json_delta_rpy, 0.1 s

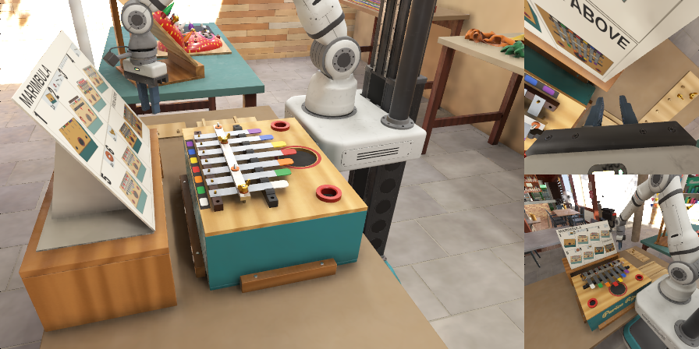R 573 -20 208, 0 1 -100, 62 -79 -1, 28. Base. Camera 593 983 609, -26 -80 -53, -95 31 1

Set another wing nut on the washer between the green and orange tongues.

{"arm": {"position": {"x": 9.0, "y": -24.0, "z": -5.7}, "rotation": {"roll": 0.0, "pitch": 0.0, "yaw": 3.0}}}
